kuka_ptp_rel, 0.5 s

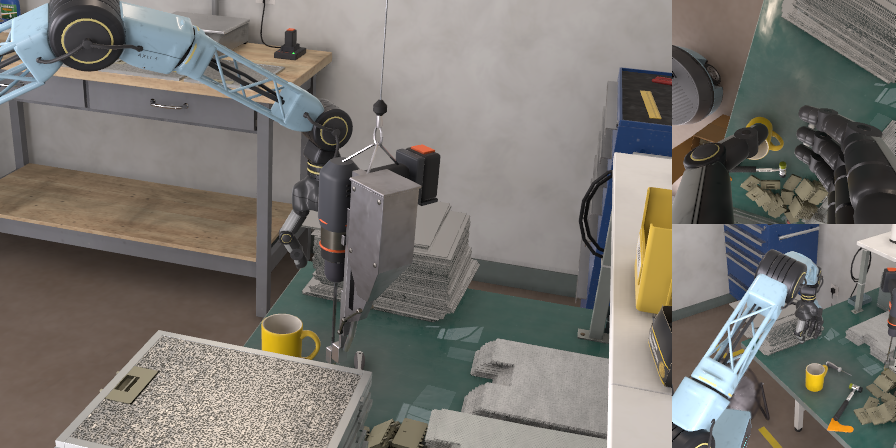R joints -66 58 19 66 -18 60 20, 271 823 190, 0 -1 -100, 42 91 -1, 38, tips 0 -33 175, 30 27 177, 0 27 177, -30 27 177. Torso joints 547. Camera 1659 65 977, -79 45 -41, 48 88 4

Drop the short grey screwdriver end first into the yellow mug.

PTP_REL {A1 1.52, A2 12.53, A3 -2.06, A4 -19.22, A5 1.22, A6 5.84, A7 -1.09}
GRIP(37.3)
SET_thumb({thumb_x 0.0, thumb_y -6.4, thumb_z 4.1})
SET_index({index_x 0.0, index_y 6.8, index_z 2.1})
SET_middle({middle_x 0.0, middle_y 6.8, middle_z 2.1})
SET_ring({ring_x 0.0, ring_y 6.8, ring_z 2.1})
